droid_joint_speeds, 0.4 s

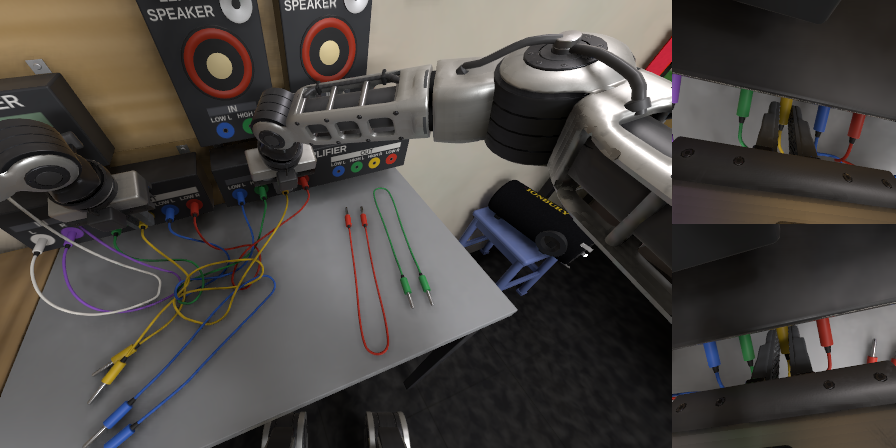R joints 94 -4 -108 69 78 -60 60, 534 109 887, 41 16 -90, 35 -94 -1, 12. L joints 87 77 -96 119 63 -72 68, 436 358 889, 38 14 -92, 35 -94 0, 12. Torso joints 374. Base. Head 0 49. Camera 113 -2 1245, 66 0 -75, 0 -100 0

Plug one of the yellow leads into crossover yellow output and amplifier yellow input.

[0.02, 0.04, -0.01, 0.18, -0.05, -0.04, 0.13, 1.00, 0.01, 0.02, 0.01, 0.04, -0.01, -0.02, 0.01, 1.00, 0.000, 0.001, 0.000, 0.001, 0.00, 0.00]
